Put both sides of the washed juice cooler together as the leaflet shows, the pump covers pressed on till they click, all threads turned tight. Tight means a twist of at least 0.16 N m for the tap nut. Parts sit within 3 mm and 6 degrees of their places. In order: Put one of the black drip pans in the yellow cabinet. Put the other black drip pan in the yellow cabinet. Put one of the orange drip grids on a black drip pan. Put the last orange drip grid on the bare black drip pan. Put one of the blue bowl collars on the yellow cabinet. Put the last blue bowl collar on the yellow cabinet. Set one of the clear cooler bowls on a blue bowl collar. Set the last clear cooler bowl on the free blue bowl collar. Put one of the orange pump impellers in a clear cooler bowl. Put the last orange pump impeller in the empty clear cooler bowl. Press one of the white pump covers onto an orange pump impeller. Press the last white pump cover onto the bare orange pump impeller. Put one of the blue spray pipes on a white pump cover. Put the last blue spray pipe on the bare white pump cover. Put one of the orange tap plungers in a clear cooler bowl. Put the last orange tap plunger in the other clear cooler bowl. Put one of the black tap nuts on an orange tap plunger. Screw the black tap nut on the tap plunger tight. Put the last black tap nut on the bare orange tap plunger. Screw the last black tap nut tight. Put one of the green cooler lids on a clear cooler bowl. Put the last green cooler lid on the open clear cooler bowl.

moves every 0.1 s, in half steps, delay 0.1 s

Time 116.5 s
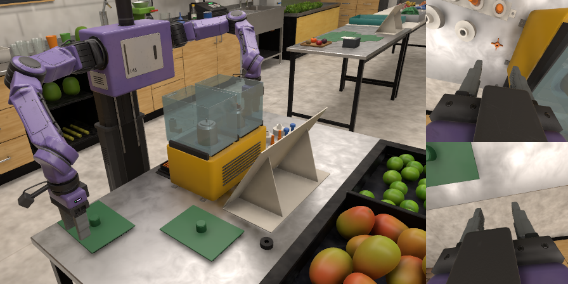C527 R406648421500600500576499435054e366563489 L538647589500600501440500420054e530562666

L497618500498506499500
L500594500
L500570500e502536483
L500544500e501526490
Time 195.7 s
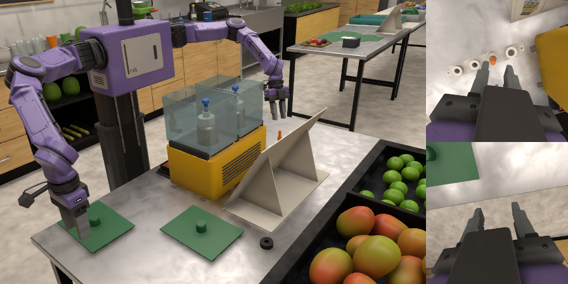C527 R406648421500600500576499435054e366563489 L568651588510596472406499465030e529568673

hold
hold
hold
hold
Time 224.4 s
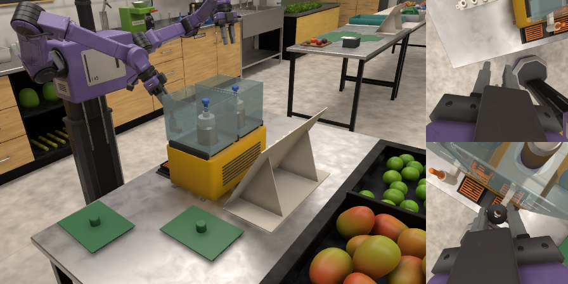C527 R458615552550587501501500400037e356532536 L519577641512596473409500459025e472567716

R501512498
R500514500
R500514500
R500514500
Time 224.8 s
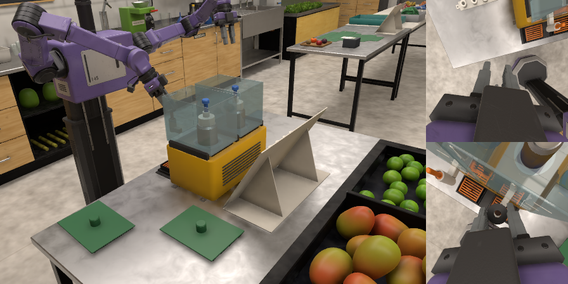C527 R459617551550587501501500400037e357532536 L519577641512596473409500459025e472567716

R500514500
R500514500
R500516500
R498516499
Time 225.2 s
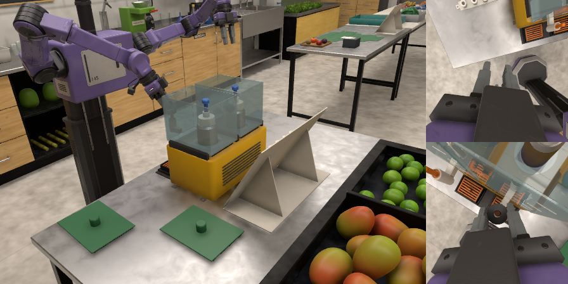C527 R459620551550587501501500400037e358533536 L519577641512596473409500459025e472567716

R498516499
R498514499
R500514500
R500514500
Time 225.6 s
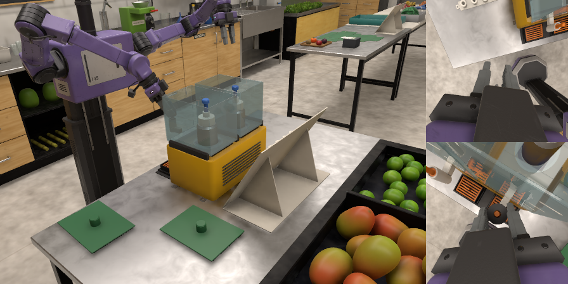C527 R459622551550587501501500400037e359533536 L519577641512596473409500459025e472567716

R500514500
R500514500
R499516502
R499516502
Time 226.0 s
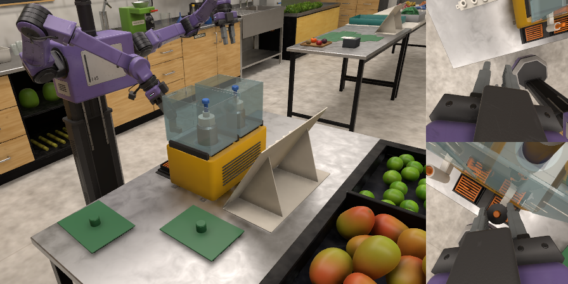C527 R459624551550587501501500400037e361534537 L519577641512596473409500459025e472567716

R499516502
R500514500e505506497
R498512499e504506495
Re501506496
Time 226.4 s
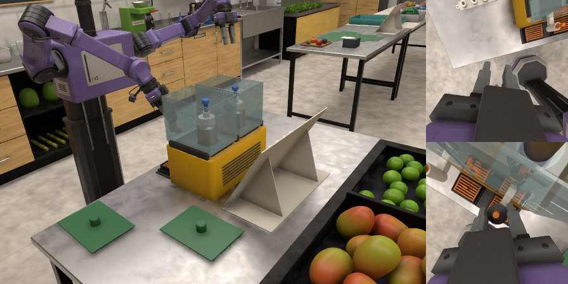C527 R459626551550587500501500400037e362534537 L519577641512596473409500459025e472567716

R500500500
hold
hold
hold
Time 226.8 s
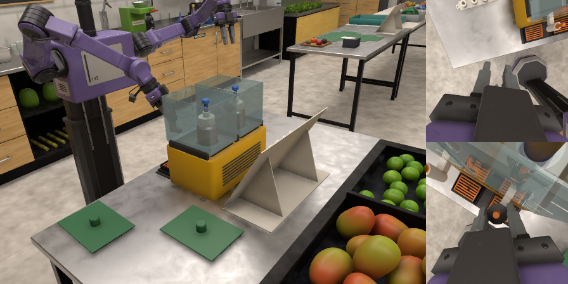C527 R459626551550587500501500400037e361534536 L519577641512596473409500459025e472567716

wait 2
Re497506492
Re491528468
R499500502e483554443
Re478578428
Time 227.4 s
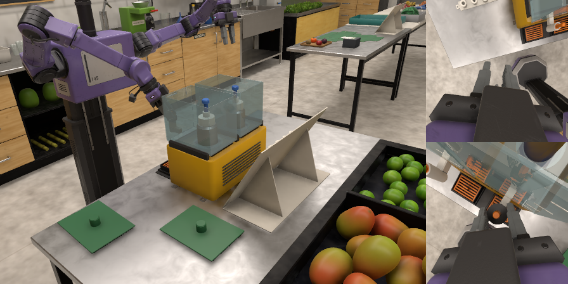C527 R459626552550587500501500400037e360537533 L519577641512596473409500459025e472567716

Re477594425
Re478602431
Re481608439
R501500498501500498500e486614449
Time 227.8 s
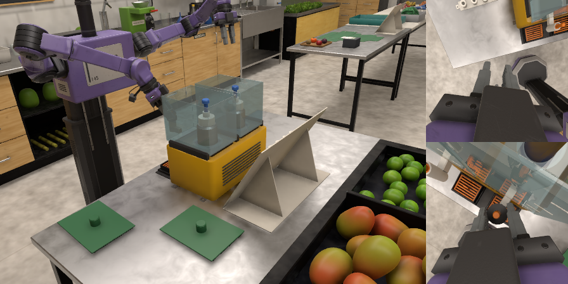C527 R458626552550587500501500400037e357552522 L519577641512596473409500459025e472567716

Re487616457
R501500496e489598470
Re492564482
hold
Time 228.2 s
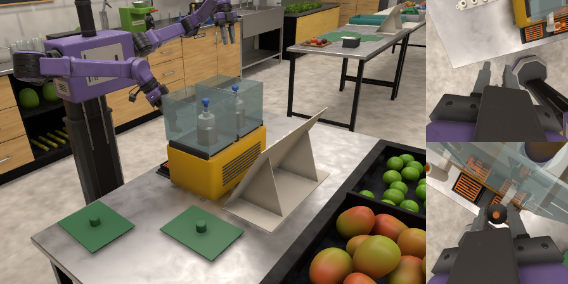C527 R458626552550587501501500400037e355567517 L519577641512596473409500459025e472567716

hold
hold
hold
R501500498500524500500
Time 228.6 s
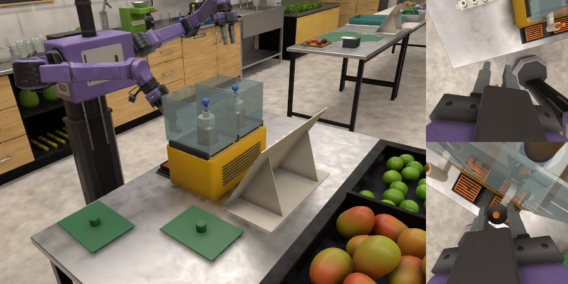C527 R459626551550587501501500400037e355569516 L519577641512596473409500459025e472567716

R500500497500552500500e528476516
R500502497500584500500
R500502497500606500500
R500502497500618500500e583438563
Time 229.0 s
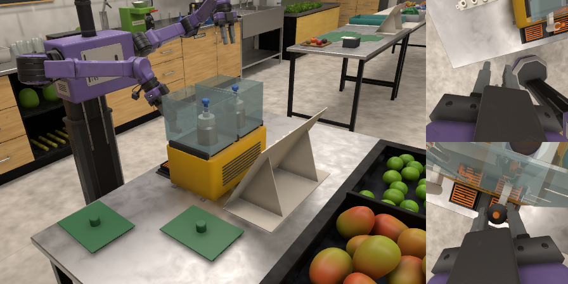C527 R459626551547587483466500406037e361563520 L519577641512596473409500459025e472567716

R498502496500626500500
R498502496500628500500e593446591
R498502496500626500500
R497502497500610500500e576468589
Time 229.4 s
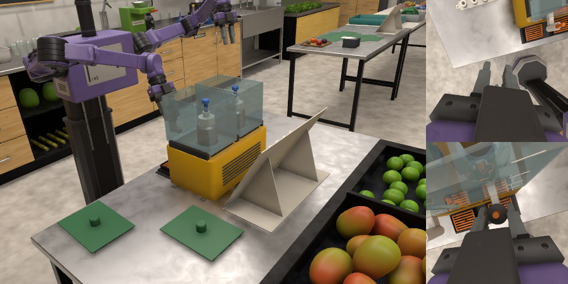C527 R458626550526587458415500448037e375554533 L519577641512596473409500459025e472567716

R497502497498590499500
R498500499498558499500
hold
hold
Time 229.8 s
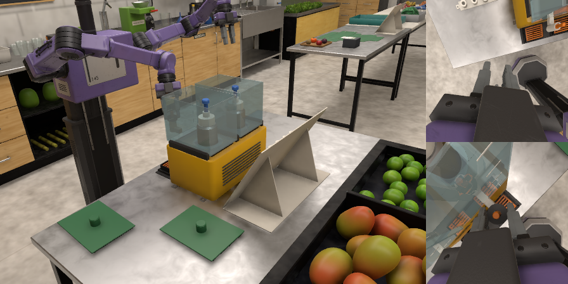C527 R458626550508587451401500484037e382551542 L519577641512596473409500459025e472567716

R500500500500504500500
hold
hold
R500500500500476500512e486508477
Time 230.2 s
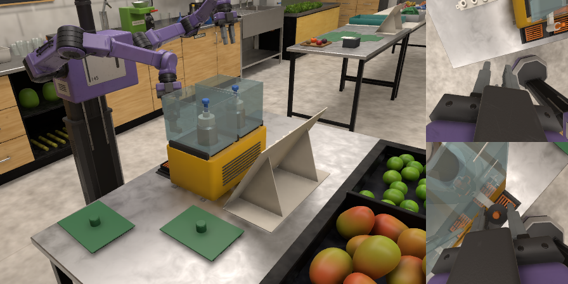C527 R458626550507587451401500486037e383551543 L519577641512596473409500459025e472567716

R500500500500450500500
R501500498500418500500e446524427
R500498500500396500500
R502498501500380500500e412548403
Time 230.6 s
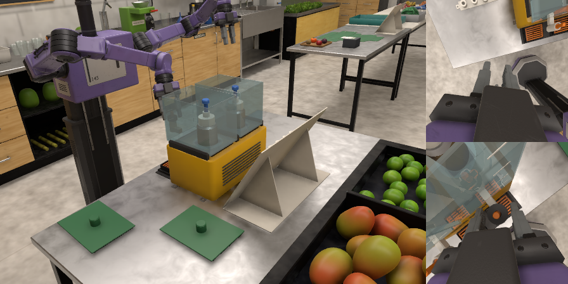C527 R458626550523587456412500453049e376553534 L519577641512596473409500459025e472567716

R503498503500374500500
R502498504498372499500e406568416
R502498504498376499500
R500498503500390497500e427564447
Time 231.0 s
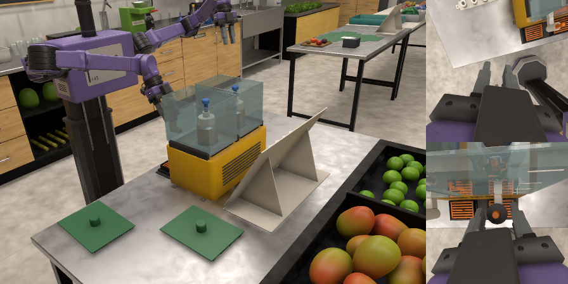C527 R459626551545587480461500408049e362562521 L519577641512596473409500459025e472567716

R502498501500410497500
R500500500500442497500
hold
hold
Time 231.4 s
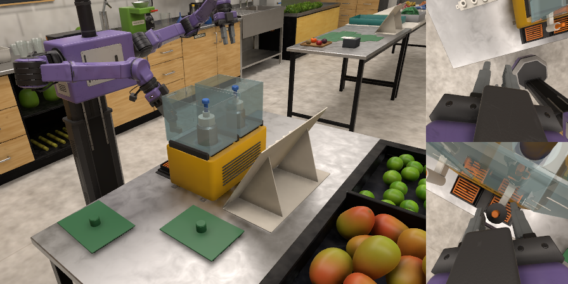C527 R459626551550587499499500400049e355569517 L519577641512596473409500459025e472567716

R500500500500496500500
hold
hold
hold
R500500500502524501460
